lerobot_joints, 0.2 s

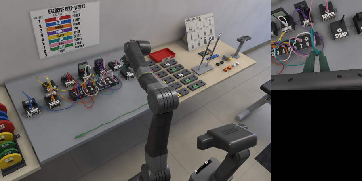R joints 15 21 58 10 73 -5, 612 -176 186, 50 4 -86, -16 -98 -14, 11. Torso joints 220. Base. Camera -215 483 974, 54 -50 -68, -60 -79 12
{"j1.pos": 15.1, "j2.pos": 21.0, "j3.pos": 57.7, "j4.pos": 10.2, "j5.pos": 72.8, "j6.pos": -4.5, "grip.pos": 10, "t1.pos": 219.9, "forward.pos": 0.0, "left.pos": 0.0, "turn_left.pos": 0.0}

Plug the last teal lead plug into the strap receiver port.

{"j1.pos": 20.5, "j2.pos": 24.6, "j3.pos": 55.6, "j4.pos": 13.3, "j5.pos": 68.2, "j6.pos": -14.8, "grip.pos": 0, "t1.pos": 219.9, "forward.pos": -0.1, "left.pos": 0.0, "turn_left.pos": 0.0}
